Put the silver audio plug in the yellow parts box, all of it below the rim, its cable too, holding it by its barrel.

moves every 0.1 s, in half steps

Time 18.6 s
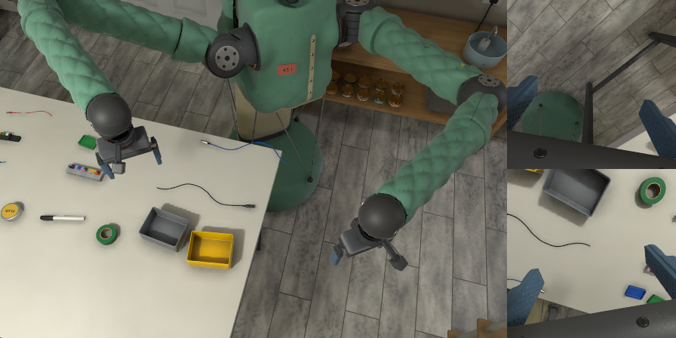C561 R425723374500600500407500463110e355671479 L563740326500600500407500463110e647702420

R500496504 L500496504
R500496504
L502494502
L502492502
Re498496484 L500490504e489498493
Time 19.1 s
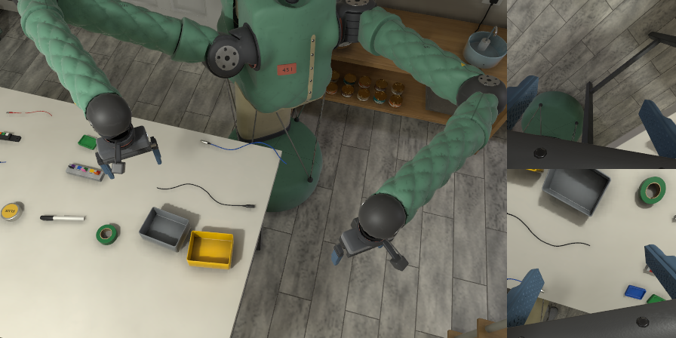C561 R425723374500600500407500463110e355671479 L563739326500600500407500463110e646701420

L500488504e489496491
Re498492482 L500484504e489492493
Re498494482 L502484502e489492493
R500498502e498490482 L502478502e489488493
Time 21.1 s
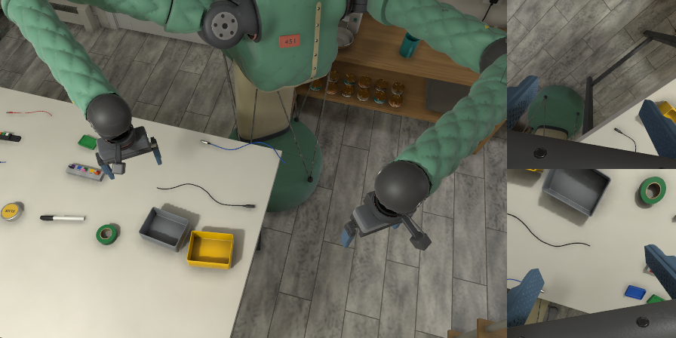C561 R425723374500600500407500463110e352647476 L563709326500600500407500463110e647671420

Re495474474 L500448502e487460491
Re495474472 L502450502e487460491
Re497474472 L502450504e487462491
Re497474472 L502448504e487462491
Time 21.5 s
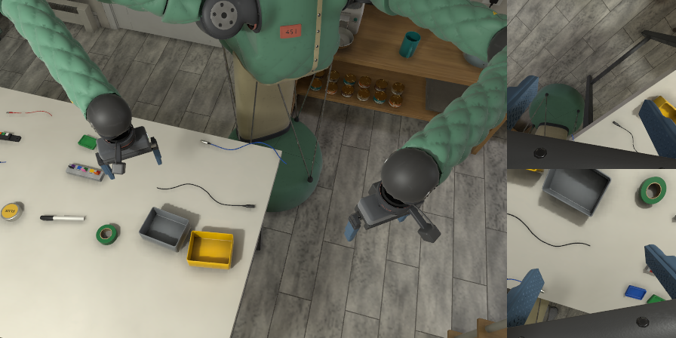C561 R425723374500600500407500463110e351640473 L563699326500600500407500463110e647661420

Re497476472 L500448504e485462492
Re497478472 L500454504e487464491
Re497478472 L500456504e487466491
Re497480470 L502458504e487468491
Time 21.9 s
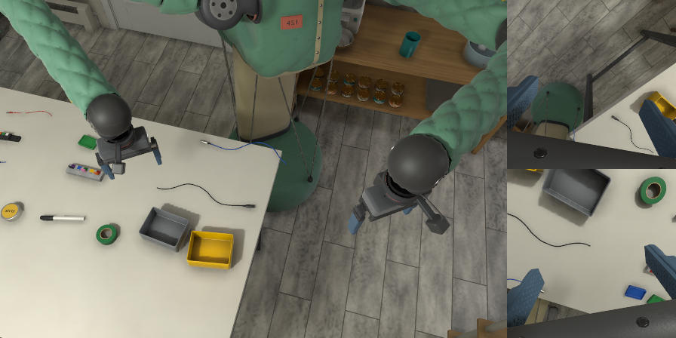C561 R425723374500600500407500463110e351633471 L563689326500600500407500463110e647652421

Re495482470 L502458504e487466491
Re495482470 L500456504e487466491
Re497480470 L500454504e485464490
Re497480470 L500454504e485464490
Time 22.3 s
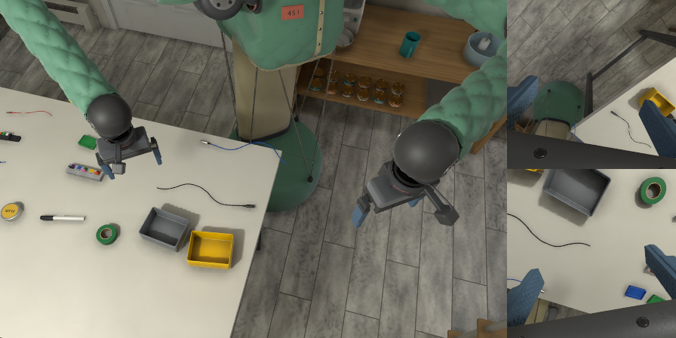C561 R425723374500600500407500463110e350626468 L563680326500600500407500463110e647643421

Re497484470 L502456504e485466492
Re495488470 L502460502e485470490
Re495486468 L502456502e485466490
Re497484468 L500454504e485462490
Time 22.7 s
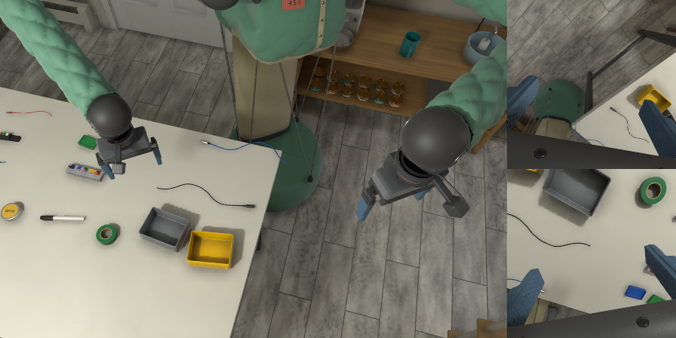C561 R425723373500600500407500463110e350620465 L563671326500600500407500463110e647635421

Re497486468 L500452504e485462492
Re497490470 L503456506e487466489
Re495490470 L502456504e485468490
Re497490470 L502454504e485464490
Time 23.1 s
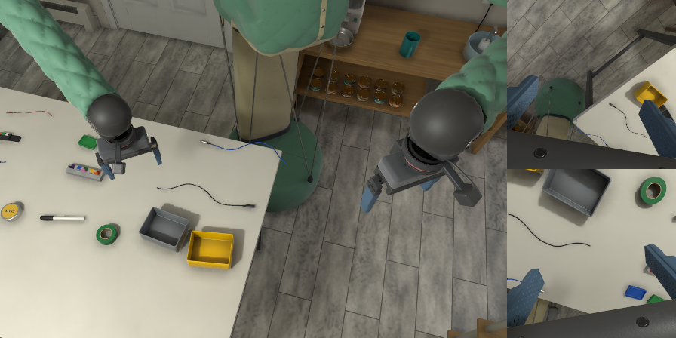C561 R425723374500600500407500463110e350614461 L563663326500600500407500463110e647626421

Re497492470 L500456504e485466490
Re497494470 L500458504e485468490
Re495494470 L500458504e485468490
Re495494470 L502462504e487468489
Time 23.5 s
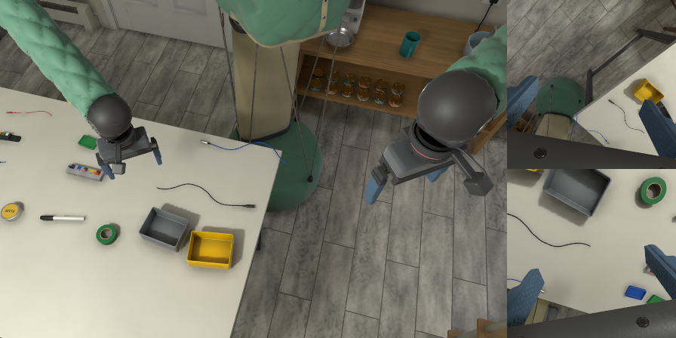C561 R425723373500600500407500463110e349610458 L563654326500600500407500463110e647618421

R500494504e497492470 L502462504e487466489
R500496504e497498472 L502466504e485472490
Re497502476 L500468504e485476490
Re498506478 L500470504e483480490
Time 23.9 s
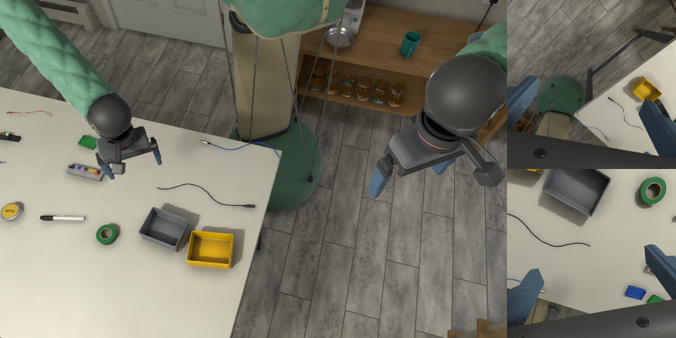C561 R425723373500600500407500463110e349605454 L563648326500600500407500463110e647610421

R500494504e498504480 L500470504e483480490
Re498508480 L502472504e485484490
Re498508480 L502476504e485486490
Re498510482 L502478504e485488490
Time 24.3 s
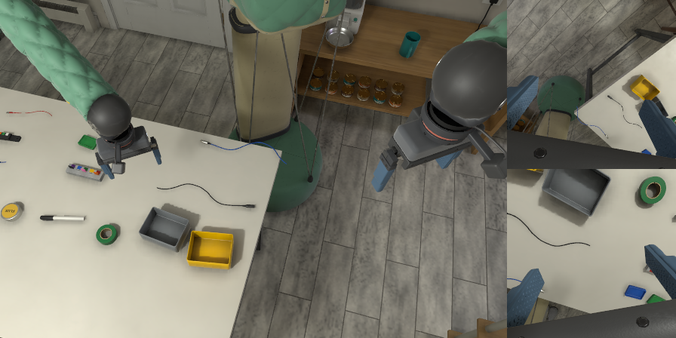C561 R425723374500600500407500463110e349603453 L563643326500600500407500463110e647605421

Re498512484 L502482504e483492490
Re498512484 L502482504e483494490
L500484504e483494490
L500486504e483500488
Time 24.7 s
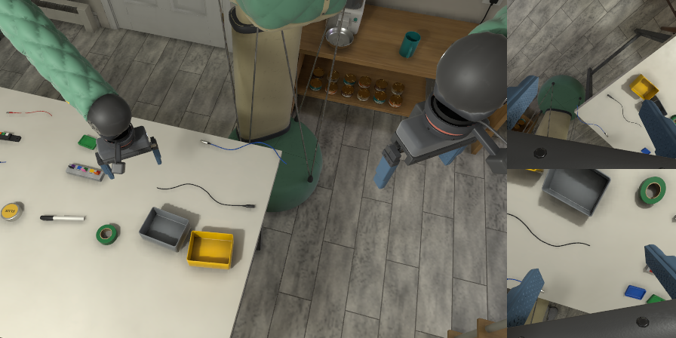C561 R425723374500600500407500463110e349602451 L563640326500600500407500463110e647602421

Le483504488
hold
L502494504
hold
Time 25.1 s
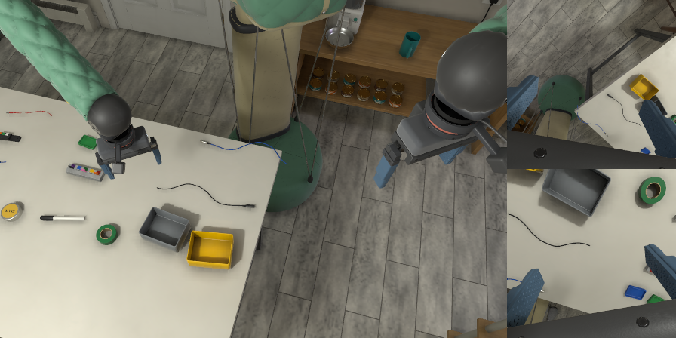C561 R425723374500600500407500463110e349601451 L563640326500600500407500463110e647602421

hold
hold
R510510521500492500493
R520528540500484500481
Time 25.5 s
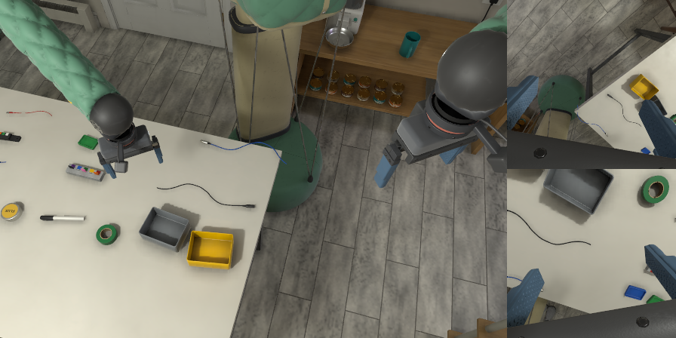C561 R426725376500600500408500460110e349601451 L563640326500600500407500463110e647602421

R531546559498478500500
R538558574498472500479
R541562580500468500500
R541564582500468502487
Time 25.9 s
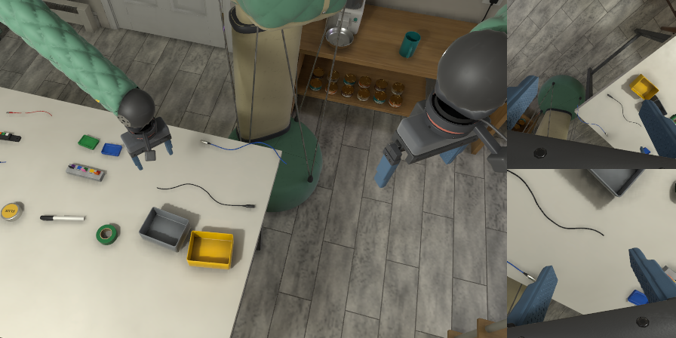C561 R434737390500600500419500442069e349606448 L563640326500600500407500463110e647602421

R541566582500468502500
R541564580500468500489
R541564580500468500500
R541562580500468500489
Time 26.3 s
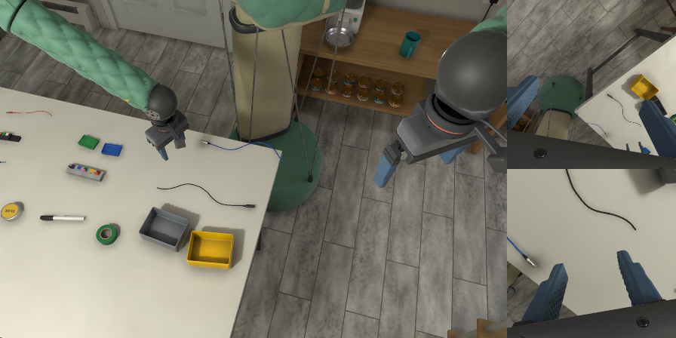C561 R442752407500600500434500425045e348618442 L563640326500600500407500463110e647602421

R541566582500468500500
R541564580500468500489
R541564580500468500500
R541562578500470500497
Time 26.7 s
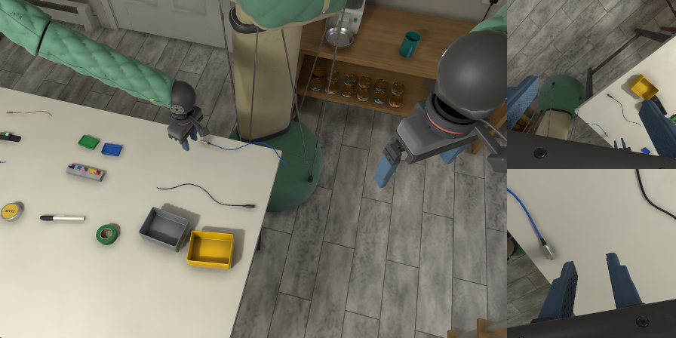C561 R451766423500600500454500411030e349636438 L563640326500600500407500463110e647602421

R538558574500476500500
R533552567500484500500
R526538552500492500500
R518528538500496500500
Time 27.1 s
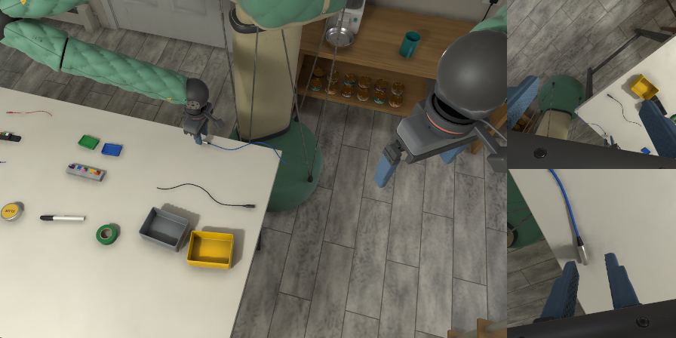C561 R457776435500600500463500407030e350654438 L563640326500600500407500463110e647602421

R510512521
hold
hold
R500498502
hold
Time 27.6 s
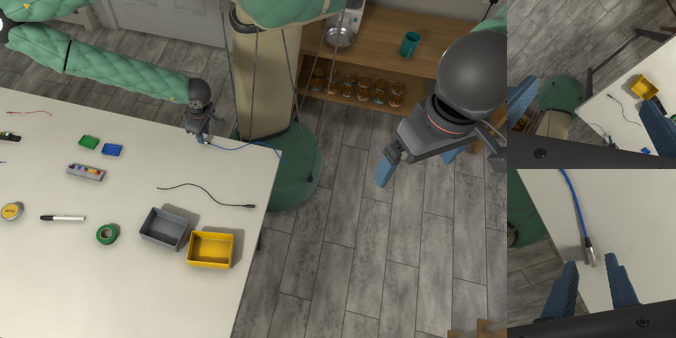C561 R458777436500600500463500407030e351657438 L563640326500600500407500463110e647602421

hold
R500496504
hold
R502496504
R502496504
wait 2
R500510502500498502500
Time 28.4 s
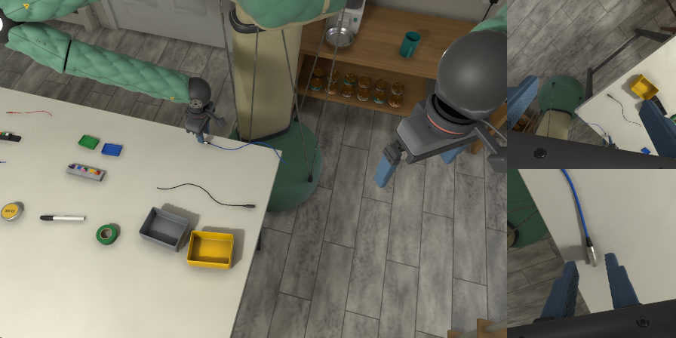C561 R458777436500600500463500407030e351657438 L563640326500600500407500463110e647602421

R500522502
R502528502
R500526502
R500518502
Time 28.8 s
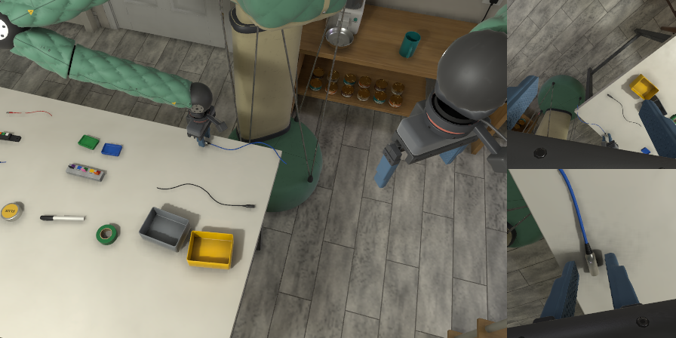C561 R458783436499600500464500407030e351662438 L563640326500600500407500463110e647602421

R502510502
hold
hold
R500496502500500500470
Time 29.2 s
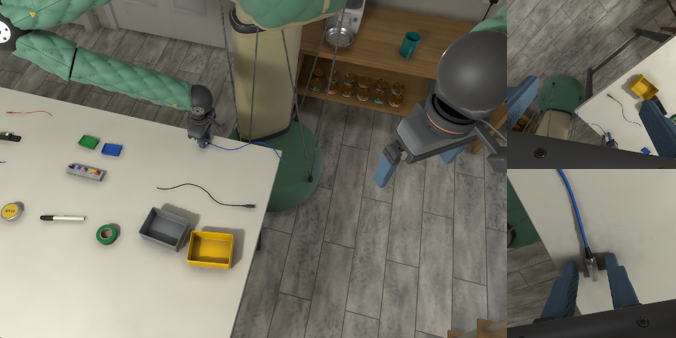C561 R458784436499600500464500407030e352663438 L563640326500600500407500463110e647602421

hold
hold
R500498504
hold
hold
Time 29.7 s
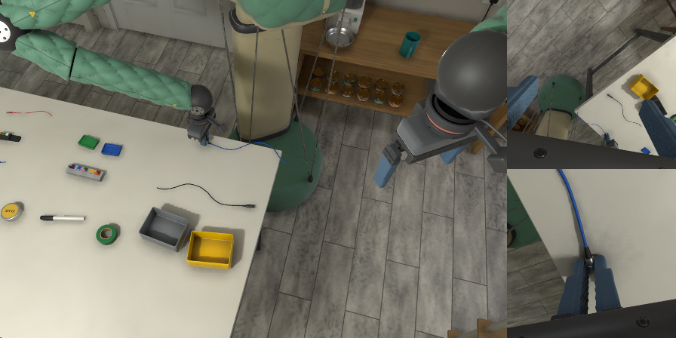C561 R458784436500600500464500407009e352663438 L563640326500600500407500463110e647602421

hold
R504494498
R507488493500502500500
R510480485500504500500
R516474478500506500500
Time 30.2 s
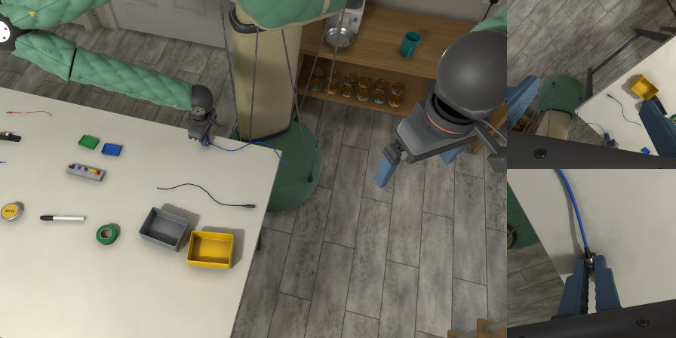C561 R459783435500600500463500407009e352663438 L563640326500600500407500463110e647602421

R523464467500508500500
R528456461498510500500
R533446450498512500500
R534440446500514500500
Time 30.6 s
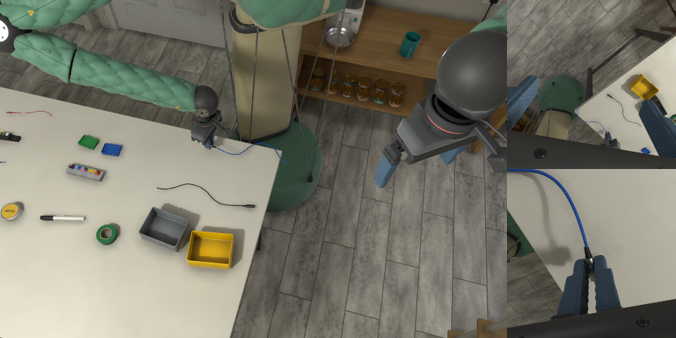C561 R464774426500600500456500410009e353663436 L563640326500600500407500463110e647602421

R538432440500514500500
R538430440500514500500
R536428440500516500500
R534426442500516500500
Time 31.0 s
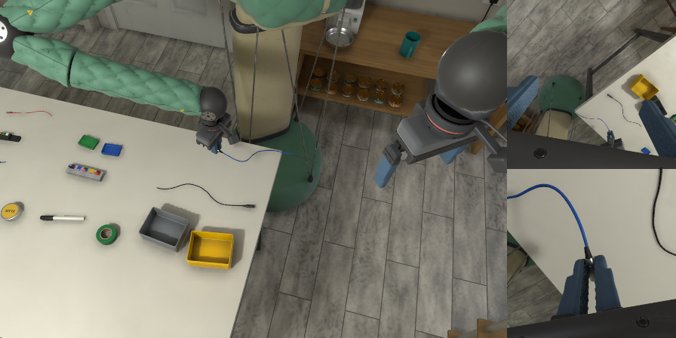C561 R472760413500600500447500415009e355664432 L563640326500600500407500463110e647602421

R533424448498514500500
R531420450498514500500e515504472
R527418453500516500500
R525414455500516500500
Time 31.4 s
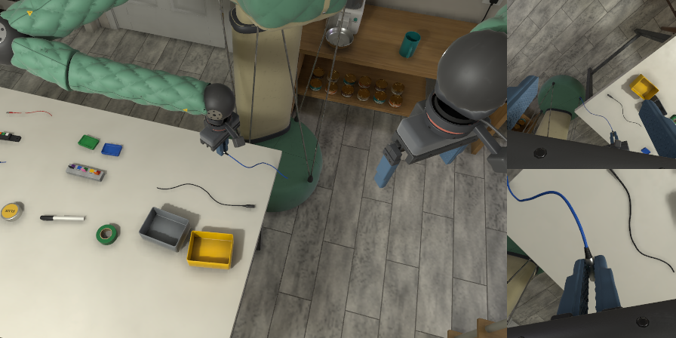C561 R477746403500600500439500421009e357664427 L563640326500600500407500463110e647602421

R522412459500516500500
R520410464500514500500
R517408468500514500500
R513404472500516500500
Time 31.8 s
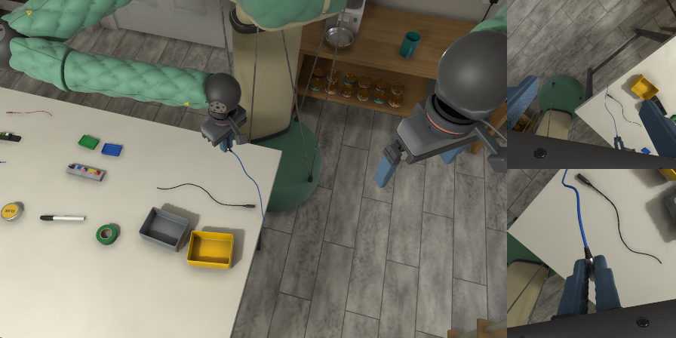C561 R482725393500600500430500429009e360663423 L563640326500600500407500463110e647602421

R510406477500516500500
R506406479498514500500
R499414476500514500500
R491426473500516500500
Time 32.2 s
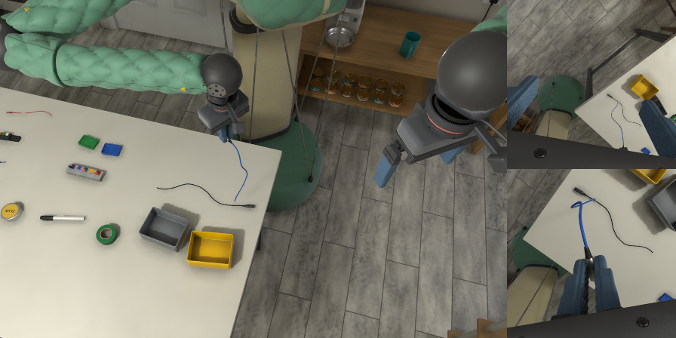C561 R482707387500600500422500437009e361660419 L563640326500600500407500463110e647602421

R482440464500516500500
R471454457500516500500
R462472450500516500500
R455486442498514500500
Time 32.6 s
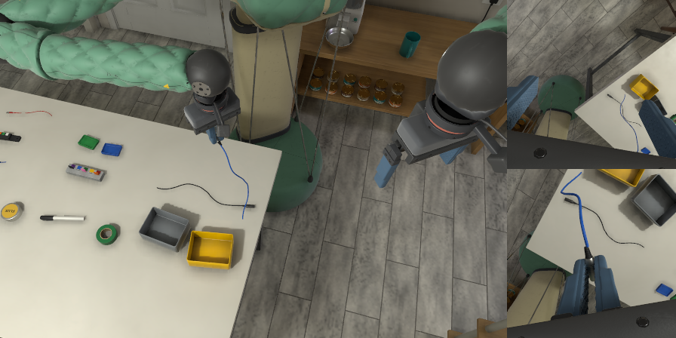C561 R477697378500600500416500446009e359654421 L563640326500600500407500463110e647602421

R451500437498514500500
R449508435500514500500
R451512439500514500500
R458510446498512500500
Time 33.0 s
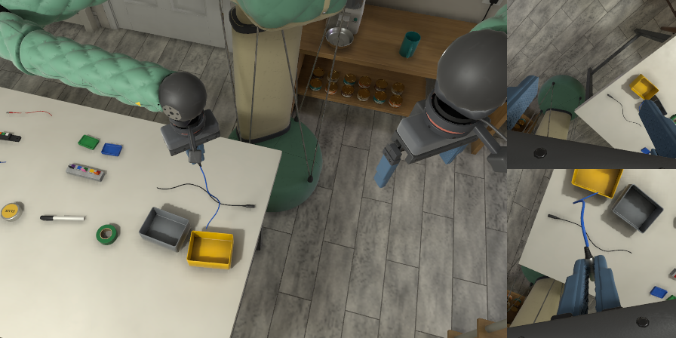C561 R466699364501600501411501455009e356649425 L563640326500600500407500463110e647602421

R465506458498508502500
R474504469498506502500
R481502478498506500500
R489500487
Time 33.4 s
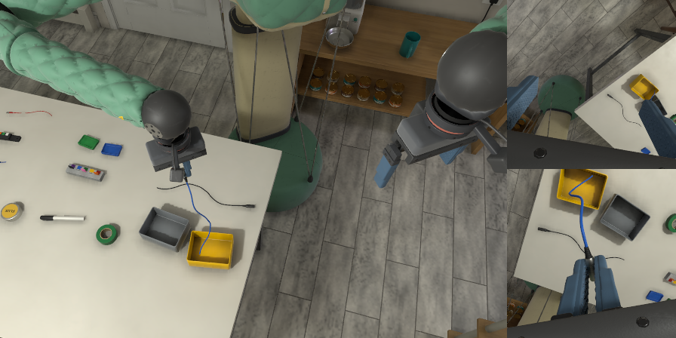C561 R460701357500600500408500460009e355647427 L563640326500600500407500463110e647602421

hold
hold
hold
hold
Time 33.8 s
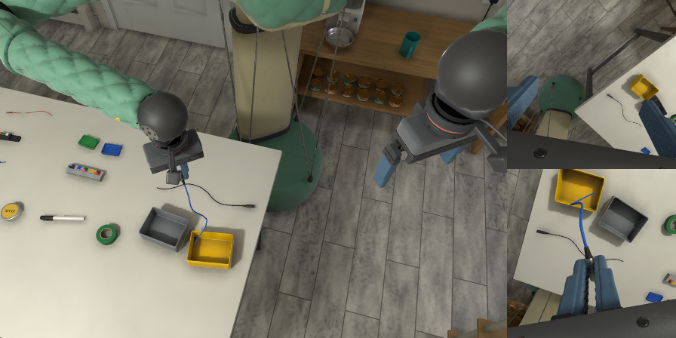C561 R459701356500600500408500461009e355647427 L563640326500600500407500463110e647602421

hold
R502496504
hold
hold
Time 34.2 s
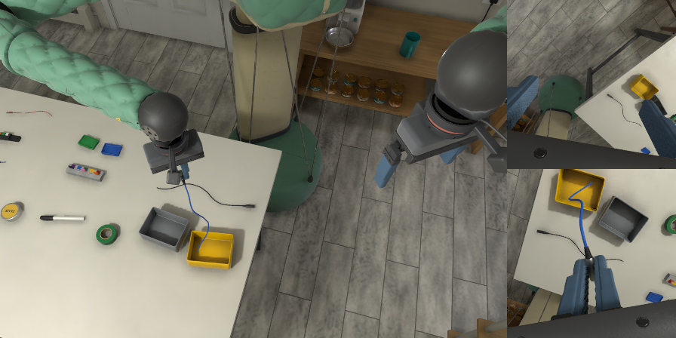C561 R459701356500600500408500460009e355647427 L563640326500600500407500463110e647602421

hold
hold
hold
hold
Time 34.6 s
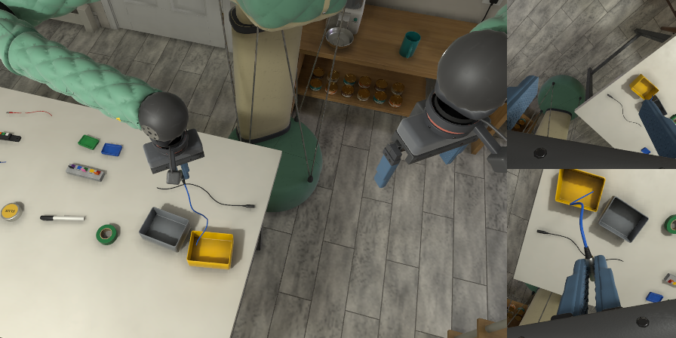C561 R459701356500600500408500460009e355647427 L563640326500600500407500463110e647602421

hold
hold
hold
hold
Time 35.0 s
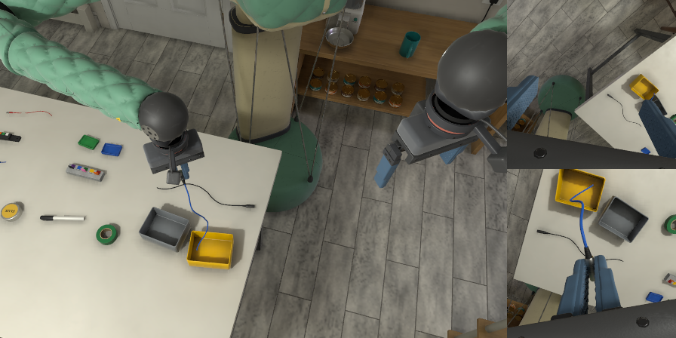C561 R459701356500600500408500460009e355647427 L563640326500600500407500463110e647602421

hold
hold
hold
hold
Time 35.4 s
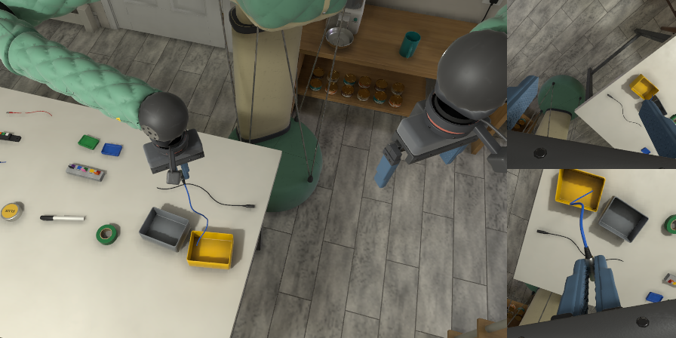C561 R459701356500600500408500460009e355647427 L563640326500600500407500463110e647602421

hold
hold
hold
hold
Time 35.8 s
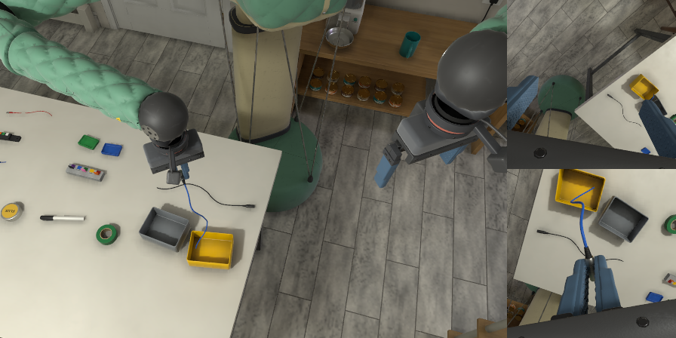C561 R459701356500600500408500460009e355647427 L563640326500600500407500463110e647602421

hold
hold
hold
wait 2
R502514502500504500500
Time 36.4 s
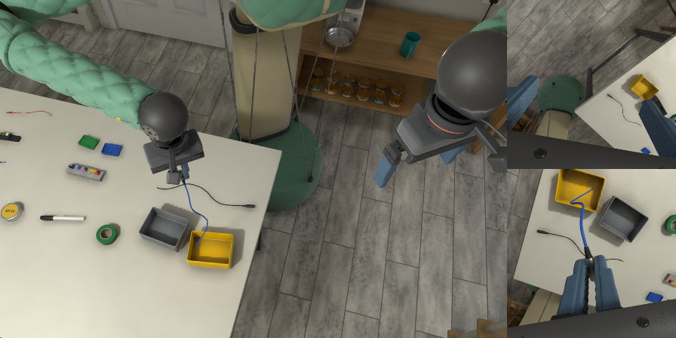C561 R460701356500600500408500461009e355647427 L563640326500600500407500463110e647602421

R504532500502506500500
R504550500500506500500
R504554502500508500500 L500498504
R499548506500512500500
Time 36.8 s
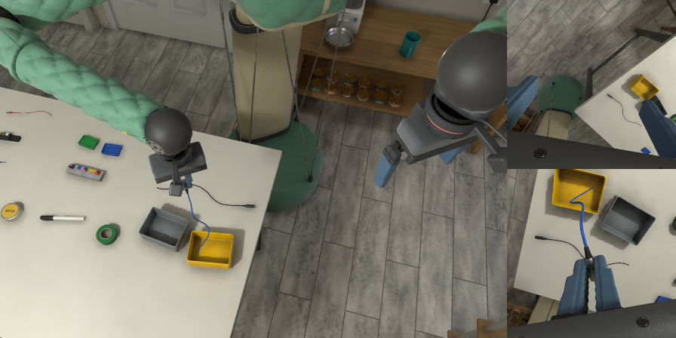C561 R460711355500600501406500465009e355650426 L563640326500600500407500463110e647602421

R495540509498516500500
R493536511498516500500
R493536511500516500500
R493536509500516500500
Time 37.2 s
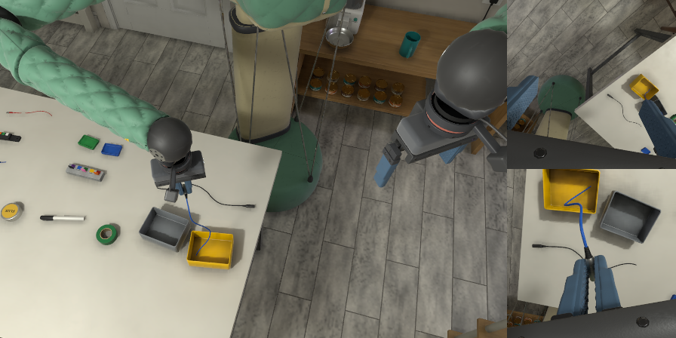C561 R459721357500600500403500477009e355650427 L563640326500600500407500463110e647602421

R493538509500516500500
R495540509500516500500
R495542507498518500500
R496544504498518502500
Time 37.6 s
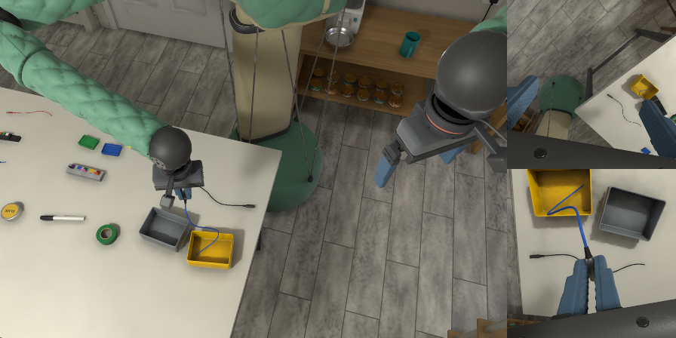C561 R457730358500600500401500490009e354651428 L563640326500600500407500463110e647602421

R498542504500518500500
R502544502500518500500
R504542500500518500500
R508542497498518500500
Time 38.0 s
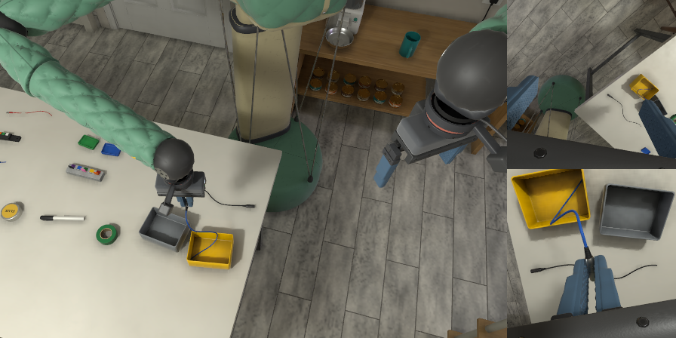C561 R457740357500600501400500503009e356656427 L563640326500600500407500463110e647602421

R510542495498520500500
R513542491500518500500e522548479
R517540488500518500500
R519536488498516500500
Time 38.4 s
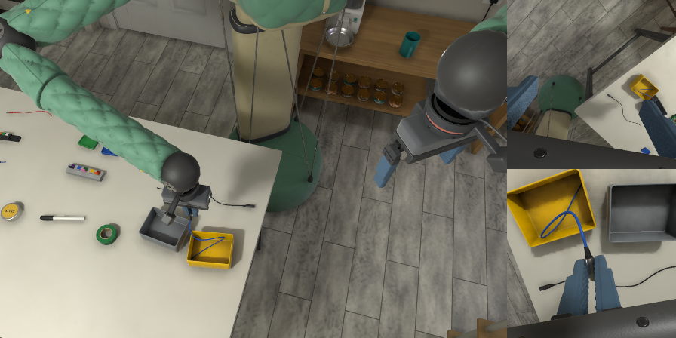C561 R460749354500600500401500516009e358663425 L563640326500600500407500463110e647602421

R519536488498516500500
R516538484500514500500
R516538484500512500500
R514536484500512500500
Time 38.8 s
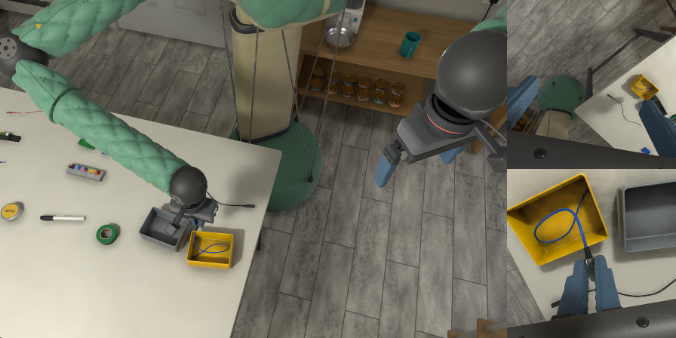C561 R463757351500600501403500525009e362672422 L563640326500600500407500463110e647602421

R514536484498510500500
R512536483498508500500
R510538483500508502500
R508536481500508500500
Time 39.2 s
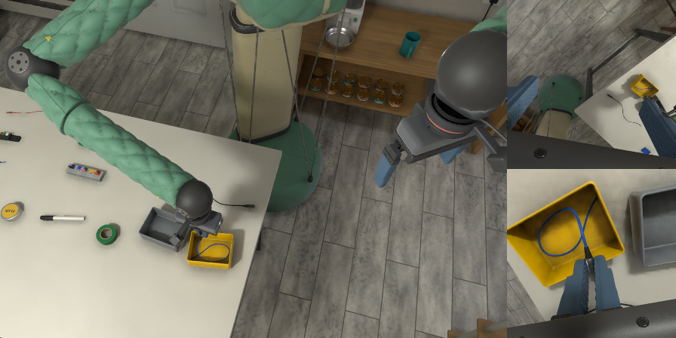C561 R466766347500600501405499532009e367679420 L563640326500600500407500463110e647602421

R506538483498506500500
R505540491
R502544500
R500544502
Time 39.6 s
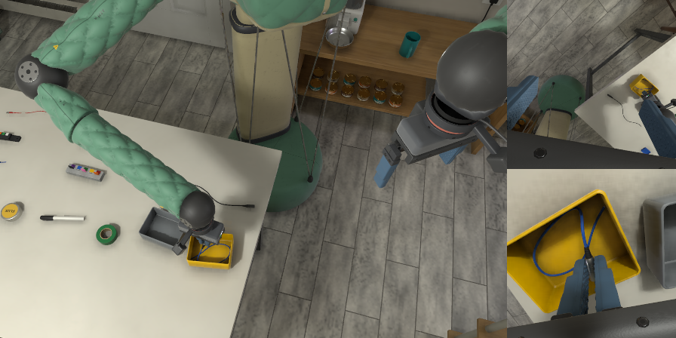C561 R466776344500600500406500534009e370685419 L563640326500600500407500463110e647602421

R500542504
R500532502
R500522502
R500508502
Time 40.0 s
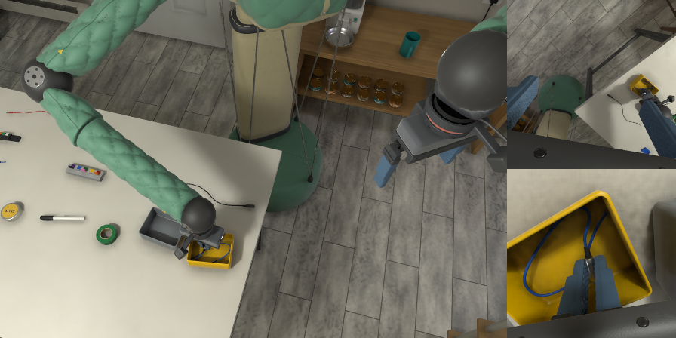C561 R466783344500600500406500534009e371689420 L563640326500600500407500463110e647602421

hold
hold
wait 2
R502496502500500500510
hold
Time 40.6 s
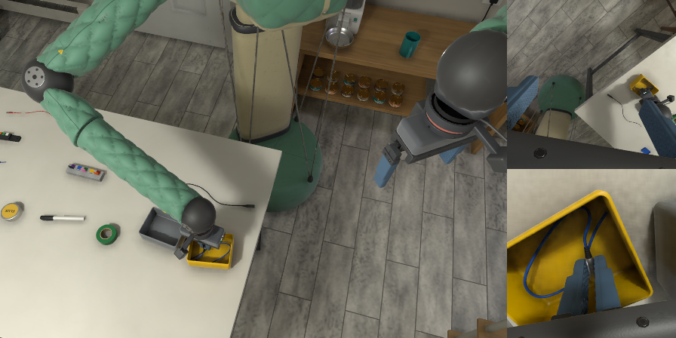C561 R466783344500600500406500534018e371689420 L563640326500600500407500463110e647602421

hold
R500498504
R500486504
R500468504
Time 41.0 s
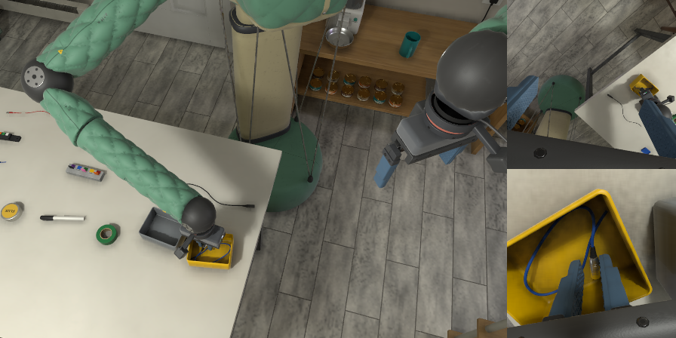C561 R466781344500600500406500534019e371689420 L563640326500600500407500463110e647602421

R500446502
R500430502
R502412502500500500515
R506402503e495468487
